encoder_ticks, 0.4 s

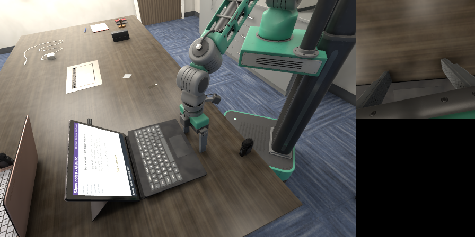R joints -70 53 22 55 0 50 18, 262 557 14, 0 0 -100, -79 61 0, 100. Torso joints 535. Camera 108 988 570, 32 -64 -70, -92 -38 -7
1252,2646,2297,2679,2045,2619,2253,100,535

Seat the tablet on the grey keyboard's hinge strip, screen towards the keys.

1249,2656,2291,2667,2047,2624,2255,100,535
